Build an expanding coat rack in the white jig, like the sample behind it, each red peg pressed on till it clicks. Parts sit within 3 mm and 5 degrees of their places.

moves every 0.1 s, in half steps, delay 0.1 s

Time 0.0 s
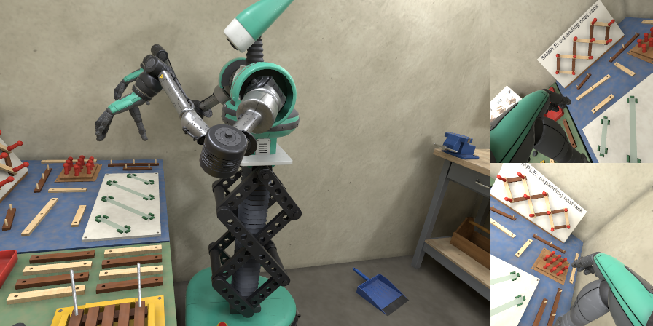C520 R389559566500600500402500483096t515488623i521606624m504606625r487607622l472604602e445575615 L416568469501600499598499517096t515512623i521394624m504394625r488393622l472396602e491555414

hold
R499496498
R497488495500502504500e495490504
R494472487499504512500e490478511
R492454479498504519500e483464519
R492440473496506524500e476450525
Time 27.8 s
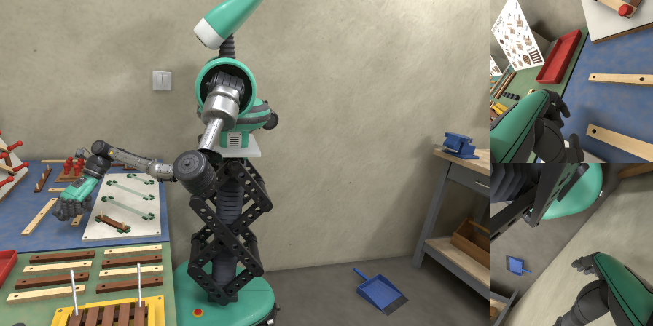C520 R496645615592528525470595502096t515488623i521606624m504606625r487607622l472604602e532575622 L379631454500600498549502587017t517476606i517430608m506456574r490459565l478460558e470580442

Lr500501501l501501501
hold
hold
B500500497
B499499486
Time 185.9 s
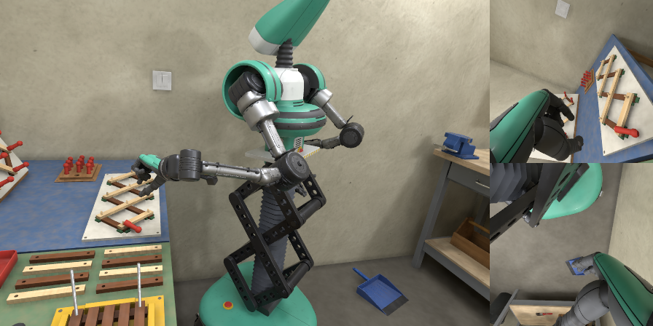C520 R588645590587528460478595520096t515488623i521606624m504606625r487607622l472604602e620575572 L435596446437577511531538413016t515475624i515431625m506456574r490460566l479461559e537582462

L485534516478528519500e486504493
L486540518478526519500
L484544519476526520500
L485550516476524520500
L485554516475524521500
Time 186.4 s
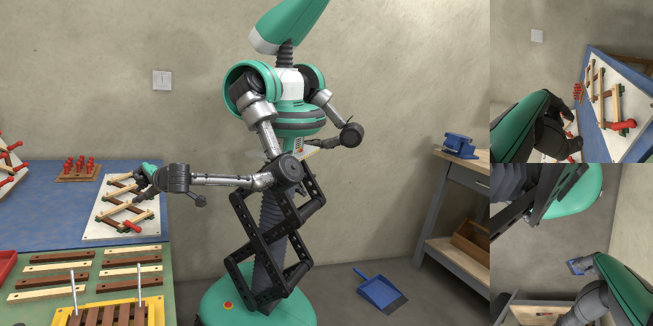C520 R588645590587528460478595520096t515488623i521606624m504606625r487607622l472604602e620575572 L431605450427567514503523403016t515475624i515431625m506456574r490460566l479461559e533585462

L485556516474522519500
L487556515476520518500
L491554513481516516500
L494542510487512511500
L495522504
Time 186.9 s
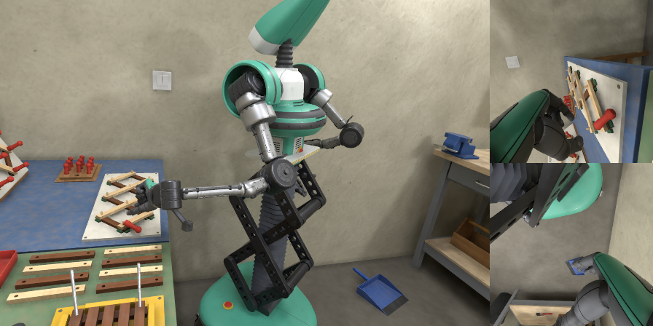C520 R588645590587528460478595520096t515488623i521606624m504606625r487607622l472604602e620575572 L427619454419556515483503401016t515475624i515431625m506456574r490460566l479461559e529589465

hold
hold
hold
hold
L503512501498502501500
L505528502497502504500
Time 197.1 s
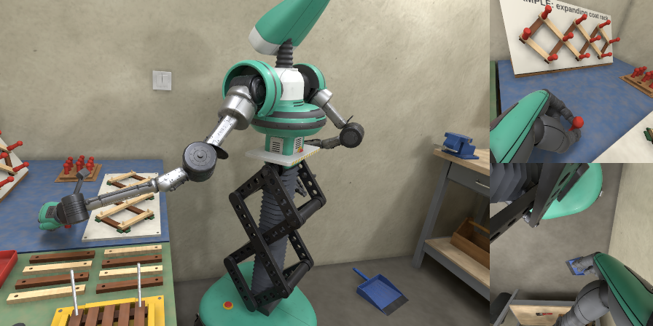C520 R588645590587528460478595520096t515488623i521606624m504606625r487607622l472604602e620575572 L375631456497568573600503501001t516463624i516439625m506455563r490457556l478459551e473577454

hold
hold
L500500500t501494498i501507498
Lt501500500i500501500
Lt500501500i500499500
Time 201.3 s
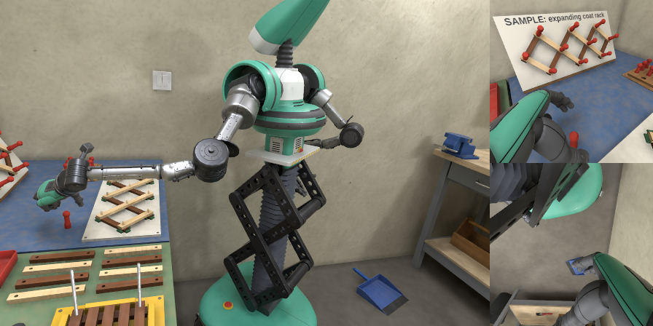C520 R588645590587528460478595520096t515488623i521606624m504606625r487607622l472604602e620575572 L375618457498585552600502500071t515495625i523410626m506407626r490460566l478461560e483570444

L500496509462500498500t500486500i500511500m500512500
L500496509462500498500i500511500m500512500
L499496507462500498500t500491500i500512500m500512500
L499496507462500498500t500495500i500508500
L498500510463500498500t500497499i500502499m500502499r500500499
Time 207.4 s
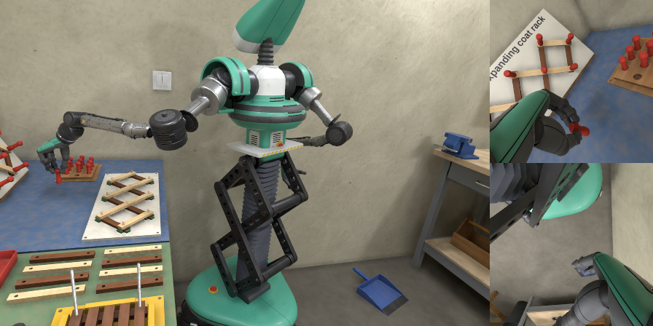C520 R578645597579528446482595524096t515488623i521606624m504606625r487607622l472604602e607575573 L347610497500600500598500483012t516467624i524440625m506439625r490458556l478458551e451559464

L530464395500496500500t499488496i499505498m500507497
L536466394499494498500t499487496i499506498m500508497
L547472400499492498500t500485495m499509496e555522494
L563478405499490498500e563526497
L579486414499486498500e575518495
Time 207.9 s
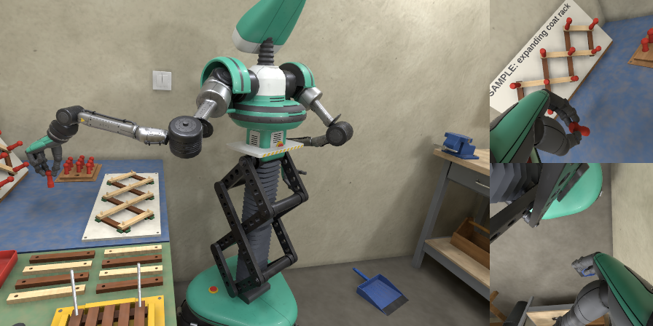C520 R578645597579528446482595524096t515488623i521606624m504606625r487607622l472604602e607575573 L358602470500600500599500488012t515467624i524440625m506439625r490457556l478458551e465564462

L589492422497484499500e588500489
L598498436497482499500e595500495
L604504448499482498500e599506504
L609512464499480498500e603512517
L611520478499480498500e608510526
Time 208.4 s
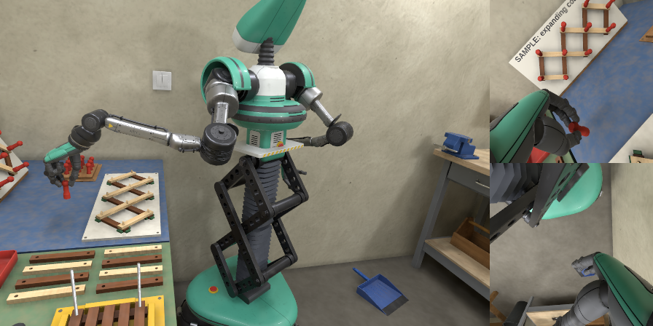C520 R579645597579528446482595524096t515488623i521606624m504606625r487607622l472604602e607575573 L383602454500600499600500504012t515467624i524440625m506439625r490457556l478458551e490566462

L613526495500478500500
L613532508501480497500
L608536517501480497500
L596536521499482498500
L573536518499486498500e570490544
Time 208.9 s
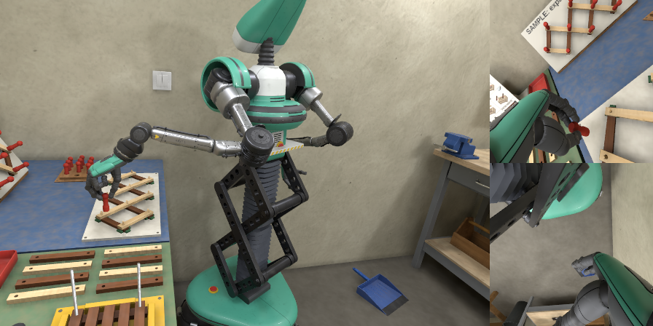C520 R579645597579528446482595524096t515488623i521606624m504606625r487607622l472604602e607575573 L411610455500600498597500522012t515467624i524440625m506439625r490457556l478458551e517568475

L546534513501492497500e544474519
L522526505e522474500
L506514499e508482494
L499506498e501490493
L498500501500500500500e500494496
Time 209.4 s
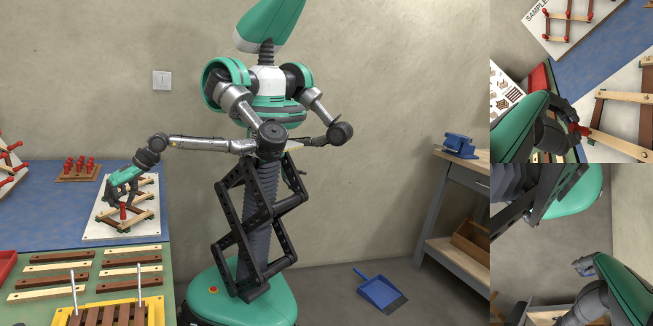C520 R579645597579528446482595524096t515488623i521606624m504606625r487607622l472604602e607575573 L417615457501600499597499526012t515467624i524440625m506439625r490457556l478458551e524564477

hold
hold
L501502502499500503500e504492500
L501504502497500504500e506488499
L501508502e505486496
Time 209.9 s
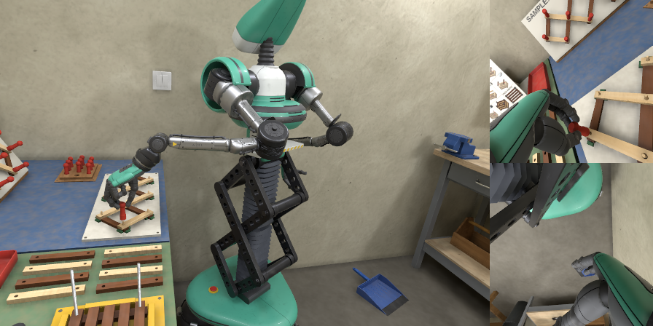C520 R579645597579528446482595524096t515488623i521606624m504606625r487607622l472604602e607575573 L417616457500600498597501526012t515467624i524440625m506439625r490457556l478458551e524562476

L500510500e501488493
L500512500e501488493
L500512500e499490494
L500512500e500494496
L500512500e499500498
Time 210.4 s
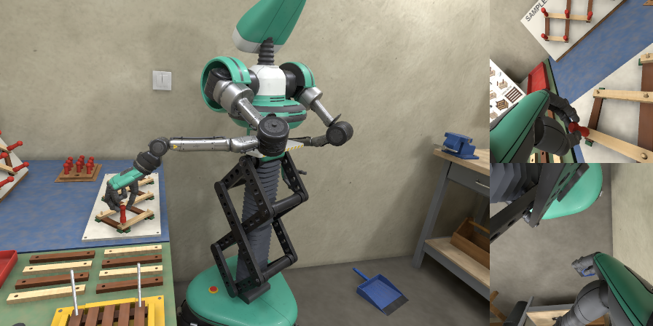C520 R579645597579528446482595524096t515488623i521606624m504606625r487607622l472604602e607575573 L417619457499600497597501526011t515467624i524440625m506440625r490457556l478458551e524559475

L500510500e500502500
hold
hold
L500500500
hold
Li498507498
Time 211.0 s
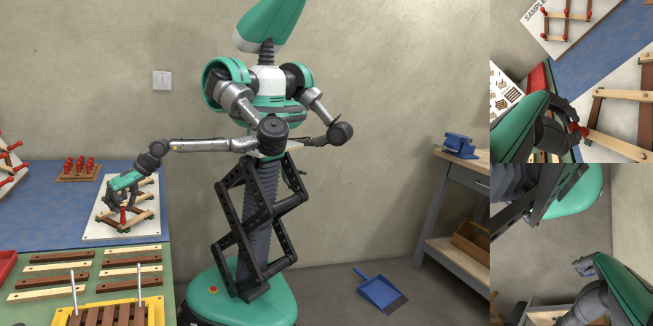C520 R579645597579528446482595524096t515488623i521606624m504606625r487607622l472604602e607575573 L417619457500600497597501526011t515467624i524440625m506440625r490457556l478458551e524559475

hold
L500500500
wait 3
Lt500487496i499506498
Lt500494498i499503499m500504498
Lt500501500i500499500m500500501
Lm500499500
Lt500501500i500498500m500498500
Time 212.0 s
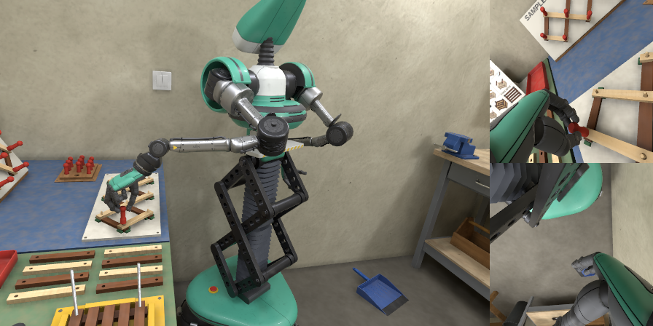C520 R579645597579528446482595524096t515488623i521606624m504606625r487607622l472604602e607575573 L417619457500600498597501526015t515469624i523439625m505438625r490457556l478458551e524559475

Lt500502500i500498500m500498499
Li500498500m500498500
hold
Li500498500r500501502l500501502
L500486500r500502506l500501503
L501468497i501500500m501500500r500502510l501502508e503496501
L501466497t500495500i500504500m501505500e504502505
hold
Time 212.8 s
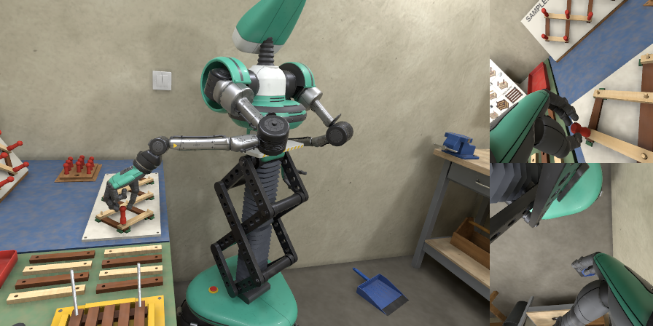C520 R579645597579528446482595524096t515488623i521606624m504606625r487607622l472604602e607575573 L417615457500600497597501526019t515470624i524436625m506436625r490460563l479460556e525559475

L500496500i500505500m500505500
Lt500496500i500505500m500505500
Lt500496500i500505500m500505500
Lt500496500i500505500m500505500
Lt500496500i500505500m500505500
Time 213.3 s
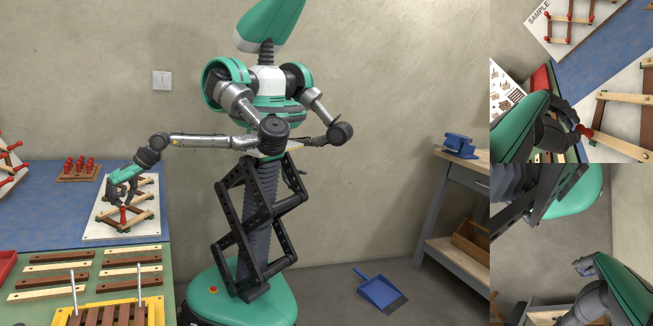C520 R579645597579528446482595524096t515488623i521606624m504606625r487607622l472604602e607575573 L417614457500600498597501526004t515463624i524444625m506445625r490459566l479461559e525559475

Lt500496500i500505500m500504500
L500504500t500496500m500503500
L500510500t500499500i500501500
L500514500t500494498i499504499m500504498r500500499e499498498
L500518500t501488495i498507497m499506497r500500497l500500497e498496496
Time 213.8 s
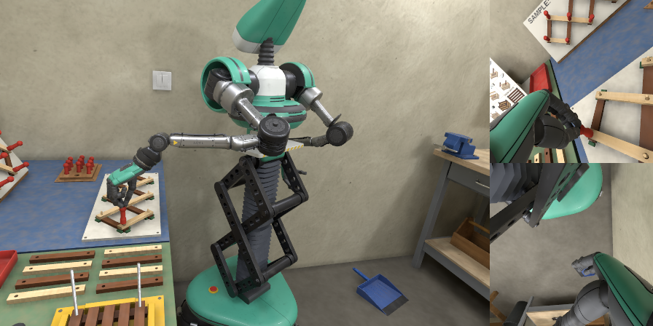C520 R579645597579528446482595524096t515488623i521606624m504606625r487607622l472604602e607575573 L417615457499600497597501526000t515460625i524449626m506450625r490459566l479461559e525559475

L500522500t502482493i497509496m499507497
L500524500t501487495i498506497m499505498r500500497
L500524500t501493498i499503499m500502500r500500497l501499498
Lm500501500l500499498
L502518499502500499500r500499498
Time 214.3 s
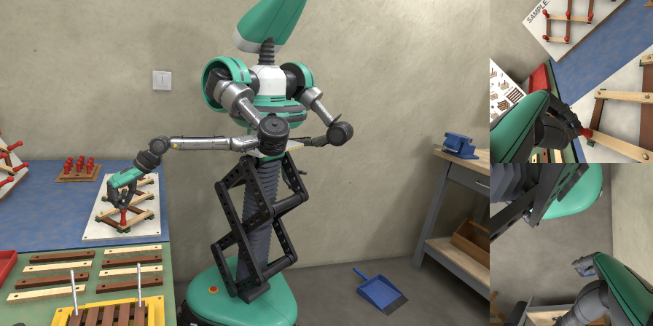C520 R579645597579528446482595524096t515488623i521606624m504606625r487607622l472604602e607575573 L417617457499600497597502526000t515459624i523450625m506452623r490459562l479460556e524559475

hold
hold
L500512500
L500502500r500500501l501500501
L495492507t501496499i500501500m500499501
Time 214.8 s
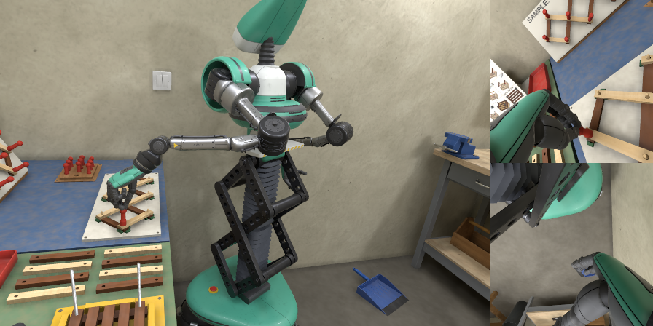C520 R579645597579528446482595524096t515488623i521606624m504606625r487607622l472604602e607575573 L417617457499600497597501526000t515459624i523450625m506452624r490459560l478460555e524559475

L485480520t500504500i501493501m501491502r500500502l500500502e494512501
L468478544500502500500t500512501i501490500m501484501r500500502l500500503e478548510
L452488567500504500500t500515500i501484500m500484500l500500502e458580520
L438498583500504500500i500487500m500488500r500500502l500500502e442580512
L431504588500504500500r500500502
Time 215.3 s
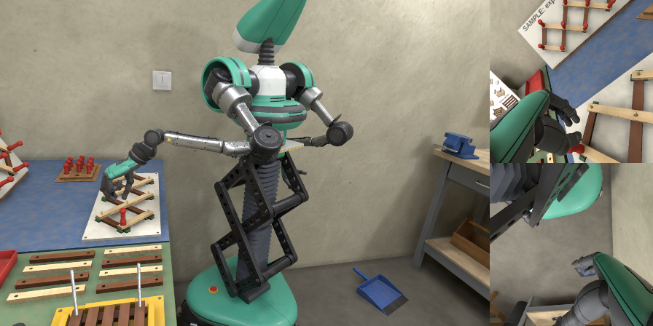C520 R579645597579528446482595524096t515488623i521606624m504606625r487607622l472604602e607575573 L408614469499600498597501524021t515472624i524436626m506435625r490459563l479460558e517572477

L431504588500506500500l500501501
L434502589502508499500r500500502
L434502589502510499500r500501501l500501501
L434502589500512500500
L432502590500512500500r500501501
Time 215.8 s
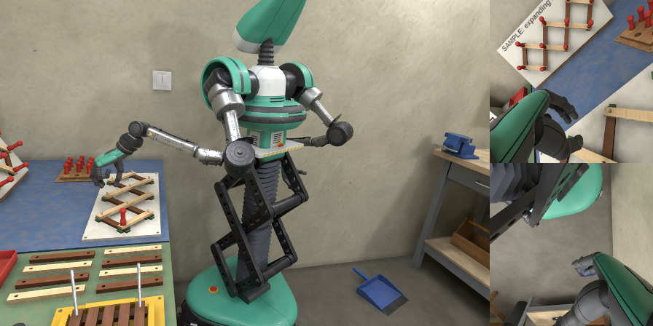C520 R579645597579528446482595524096t515488623i521606624m504606625r487607622l472604602e607575573 L391615492499600498599501517026t515474624i524433626m506432625r490459566l478461559e497582475

L432502590500512500500e406518498
L432502590502512499500l501500500
L434504589502514499500
L434502589502516499500
L436502588500516500500
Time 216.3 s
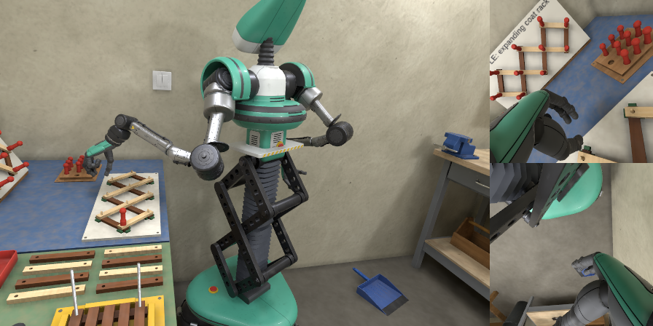C520 R579645597579528446482595524096t515488623i521606624m504606625r487607622l472604602e607575573 L374616515501600499600499505026t515474624i524433626m506432625r490460566l479461559e472586477

L434502589501516502500
L434502589503518501500
L434502589503520501500e413488531
L434502589503520501500
L435502586503522501500
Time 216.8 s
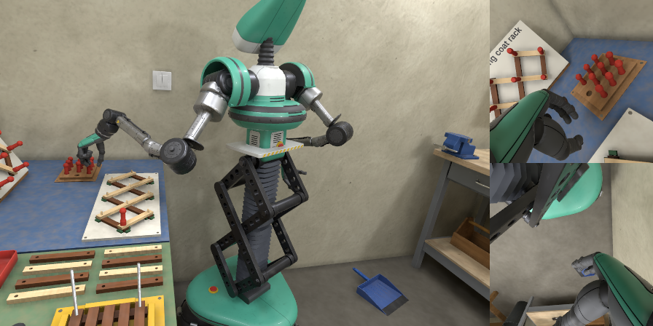C520 R579645597579528446482595524096t515488623i521606624m504606625r487607622l472604602e607575573 L357617538501600499599499489026t515474624i524433626m506432625r490460566l479461559e448584485

L439502585503522501500
L450504571503518501500
L461506554503514501500
L478508533503510501500
L492508515
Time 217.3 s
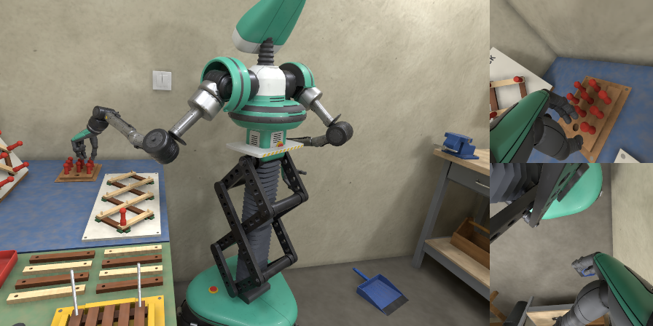C520 R578645597579528446482595524096t515488623i521606624m504606625r487607622l472604602e607575573 L345618553501600499597499475026t515474624i524433626m506432625r490460566l479461559e435581496

hold
hold
hold
L503520501
L504538500501500502500
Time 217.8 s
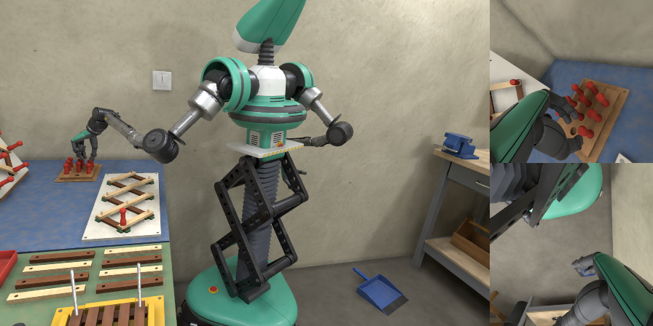C520 R579645597579528446482595524096t515488623i521606624m504606625r487607622l472604602e607575573 L345620554501600500597499475026t515474624i524433626m506432625r490460566l479461559e436582496

L504544498
L502532499
L500518500
hold
L500500500
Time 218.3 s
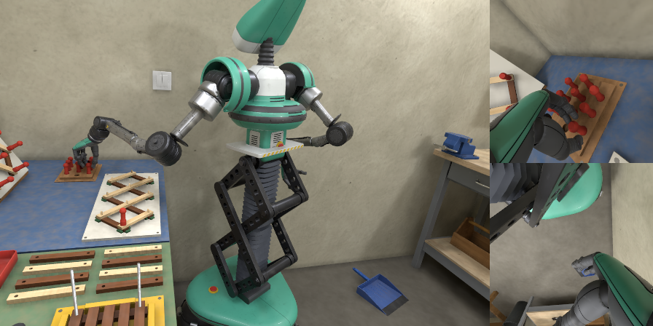C520 R579645597579528446482595524096t515488623i521606624m504606625r487607622l472604602e607575573 L346627554500600500597500475026t515474624i524433626m506432625r490460566l479461559e438584497

Lt500498500i500504500m500503500
Lt500496500i500506500m500505500
Li500507499m500505500
Lt500496500i500507499m500505500
Lt500497500i500506500m500505500
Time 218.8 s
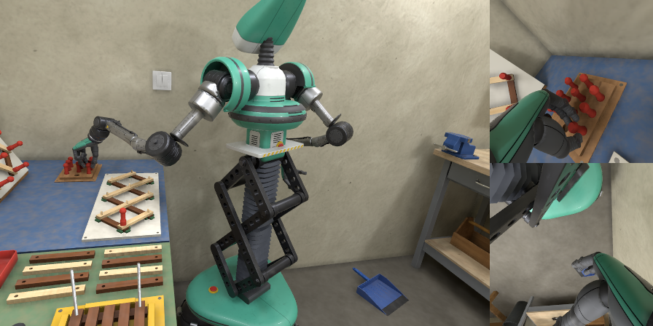C520 R579645597579528446482595524096t515488623i521606624m504606625r487607622l472604602e607575573 L346627554500600501597500475016t515470624i524440625m506438625r490460566l479461559e438584497

Lt500497500m500505500
Lt499500500i500501500m500501500
Lt500494498i499502498m500502498r500500499
Lt501488496i499504498m500505497r500500497l500500498
Lt502484495i498506498m499507497
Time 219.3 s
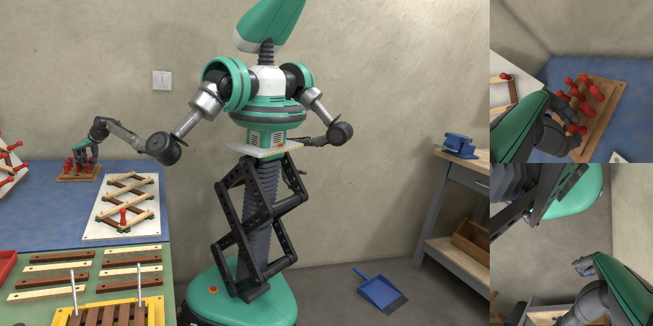C520 R579645597579528446482595524096t515488623i521606624m504606625r487607622l472604602e607575573 L346627554500600500597500475013t515469624i524443625m506440625r490460565l479461559e438584497

Lr500500497l501500497
L500494500t501486496i499507498m499508497r500500497
L500486500l501499497
L500470500r500500497
L500458500r500500497l500500498
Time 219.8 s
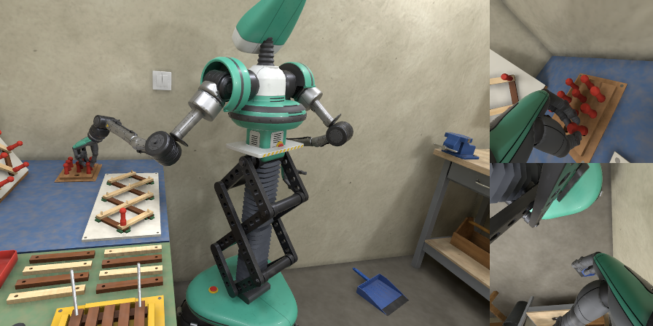C520 R579645597579528446482595524096t515488623i521606624m504606625r487607622l472604602e607575573 L346624554500600500597500475009t516466623i524445625m505441625r491460561l480460555e437583496

L500446500m500508497l500500498
L500446500r499499497l500500498
L500464500
hold
Lr500499499l500499499
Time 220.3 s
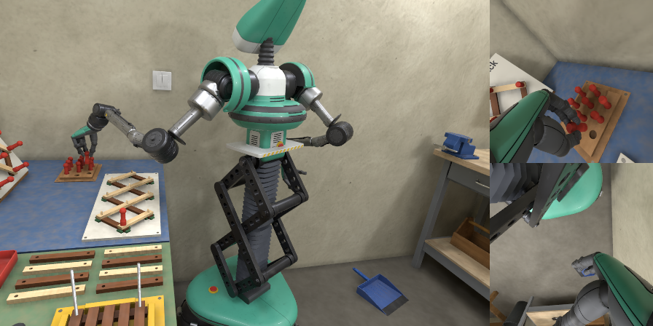C520 R579645597579528446482595524096t515488623i521606624m504606625r487607622l472604602e607575573 L346615554500600500597500475008t516466623i524445625m505441625r490459557l479460552e435581495

hold
L501498497
L503490483500504500500t500487496r500499499l500499499
L508482461497508499500
L515486429495512498500
L519494405492518497500t500488496i498506498m500509496r499498499
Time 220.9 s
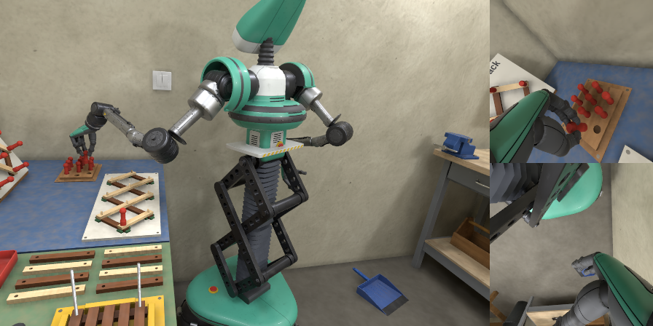C520 R578645597579528446482595524096t515488623i521606624m504606625r487607622l472604602e607575573 L347612546500600499595499470008t515466623i524445625m505441625r490458556l478458551e438579490

L523500391492520497500
L527498390492520497500
L538500393493520495500
L547500398493520495500
L557502402493518495500
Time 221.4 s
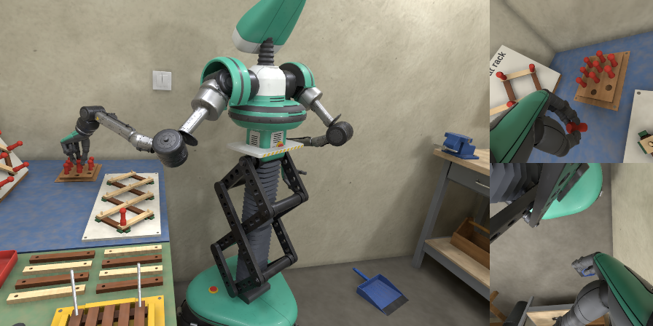C520 R579645597579528446482595524096t515488623i521606624m504606625r487607622l472604602e607575573 L356612519502600492588494453008t515466623i523445625m505441625r489457556l478458551e451577476

L566502406493518495500
L574502414493518495500
L581502419493516495500
L585504424493516495500
L590504428495514494500
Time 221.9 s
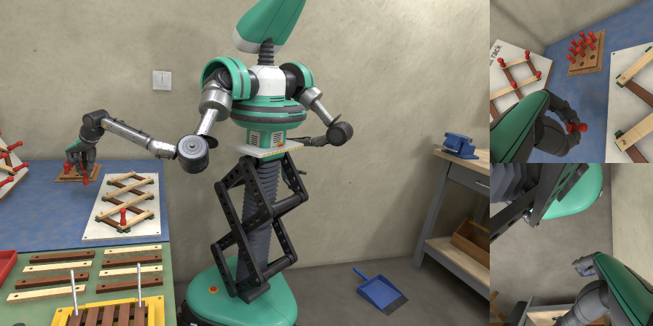C520 R579645597579528446482595524096t515488623i521606624m504606625r487607622l472604602e607575573 L375612496504599486580488441008t515466623i523445625m505441625r489457556l478458551e471577469

L594502437495512494500
L600502445495512494500
L606504454497510495500
L610504461497508495500
L611504473498506496500
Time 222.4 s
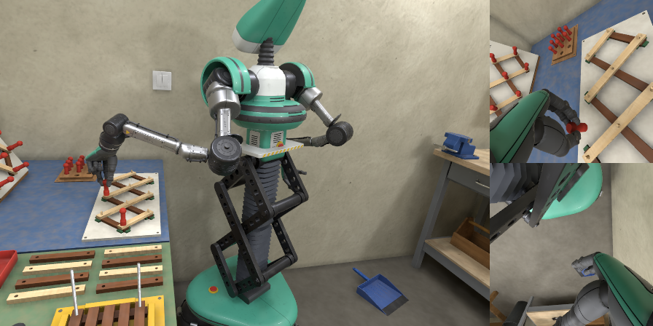C520 R579645597579528446482595524096t515488623i521606624m504606625r487607622l472604602e607575573 L400612482505598482573484434008t515466623i523445625m505441625r489457556l478458551e495575469

L614502483498506496500
L613504490
L604506495500502496500e593488551
L581514497500502496500e572482539
L553522499e548470517
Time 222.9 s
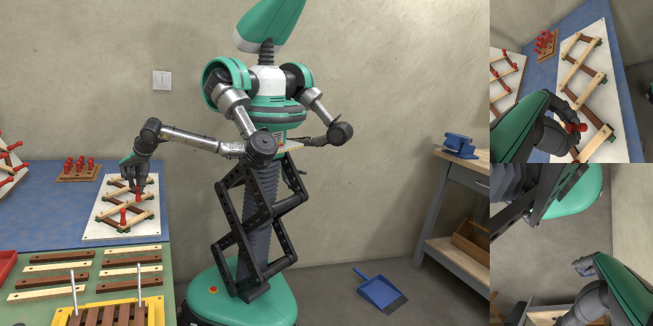C520 R579645597579528446482595524096t515488623i521606624m504606625r487607622l472604602e607575573 L426613478506598480570482431008t515466623i523445625m505441625r489457556l478458551e520571479

L524520500e526470499
L508512498e510478493
L500506500e502492495
Le501496497
hold
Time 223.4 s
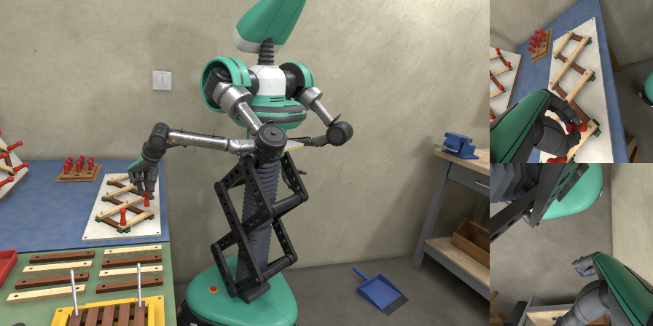C520 R579645597579528446482595524096t515488623i521606624m504606625r487607622l472604602e607575573 L429616478507598481570481431008t515466623i523445625m505441625r489457556l478458551e523567479

hold
L503504501499500503500e508494503
L504506500500500504500e515490504
L504508500500500504500e513482498
L501510502e505484493
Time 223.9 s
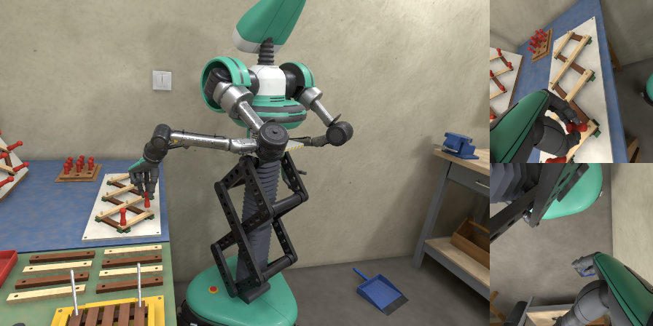C520 R579645597579528446482595524096t515488623i521606624m504606625r487607622l472604602e607575573 L430617478505598480570483431008t515466623i523445625m505441625r489457556l478458551e525564479

L498510501e502484490
L500512500e500486491
L500512500e499482489
L500512500e500486491
L502514499e499490494
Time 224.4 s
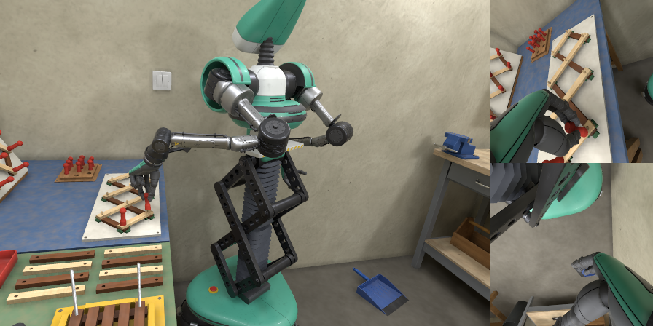C520 R579645597579528446482595524096t515488623i521606624m504606625r487607622l472604602e607575573 L430620478504598480570483431005t515465623i523447624m506443624r489457556l478458551e525560476

L502514499e499498498
L501514497
hold
hold
hold
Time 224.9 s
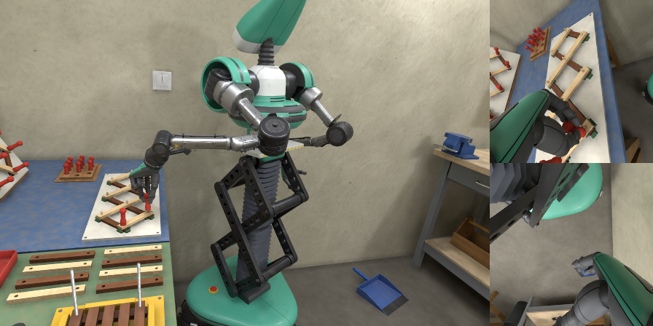C520 R579645597579528446482595524096t515488623i521606624m504606625r487607622l472604602e607575573 L430621478504598480570483431005t515466623i523447624m506443624r489457556l478458551e525560476

L500488500
L498472501e503498501
L498474501t500493499i500501500m500505498
hold
Li500501499
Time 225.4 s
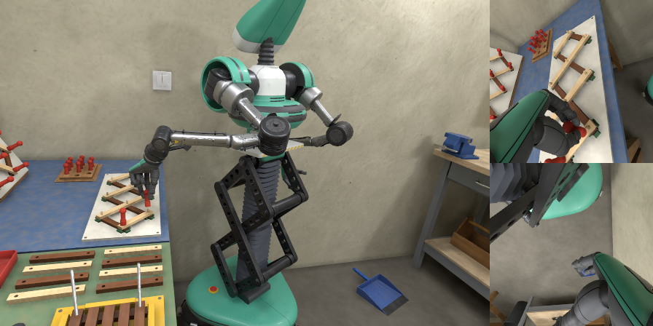C520 R579645597579528446482595524096t515488623i521606624m504606625r487607622l472604602e607575573 L430618478504598480570483431006t515466624i523446625m506442625r489457556l478458551e525559476

hold
hold
L502498499512500501500
L504498498521500501500e496498497
L503498496525500501500
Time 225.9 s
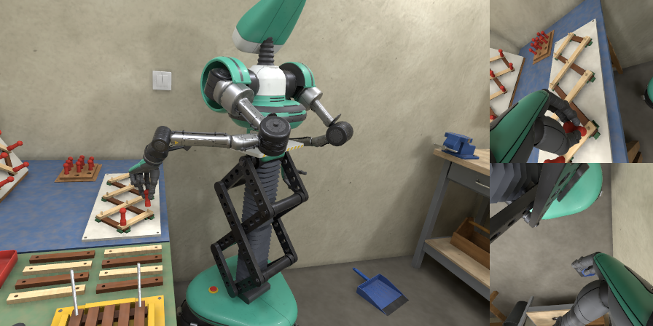C520 R579645597579528446482595524096t515488623i521606624m504606625r487607622l472604602e607575573 L430618478504599488570488430006t515466624i523446624m506442625r489457556l478458551e525559476

L500498496525500501500e494496492
L499498498518500500500
hold
hold
hold
